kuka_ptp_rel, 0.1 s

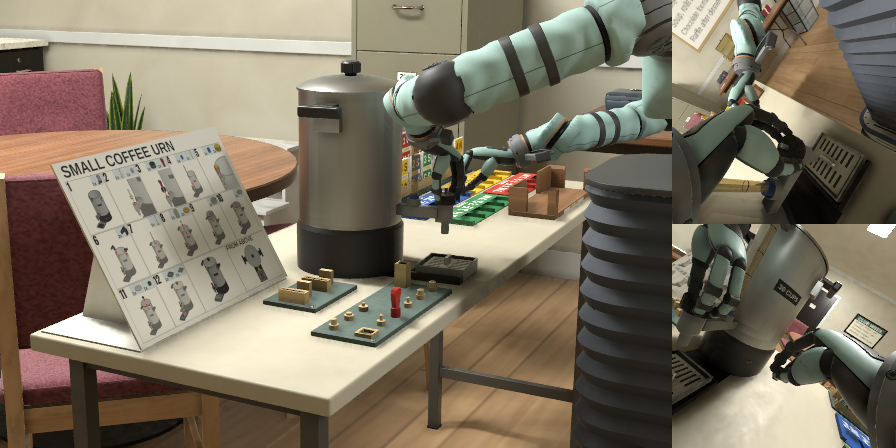R joints 23 45 -53 115 -4 -45 92, 452 -94 131, 38 38 -84, 86 18 47, 0, tips 11 37 105, 21 40 102, 2 41 103. L joints 60 41 -67 91 114 -66 -33, 429 42 148, 1 0 -100, 20 98 0, 31, tips 11 -17 105, 20 -61 105, 4 -61 105. Torso joints 309. Base. Camera -285 1744 548, 47 -85 -24, -88 -48 0

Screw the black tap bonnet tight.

R: PTP_REL {A1 0.04, A2 -0.02, A3 -0.02, A4 -0.06, A5 0.03, A6 0.02, A7 -0.01}
L: PTP_REL {A1 -0.32, A2 0.54, A3 0.01, A4 0.84, A5 -1.60, A6 1.57, A7 2.13}
L: GRIP(33.6)
L: SET_index({index_x -0.1, index_y -1.4, index_z 0.1})
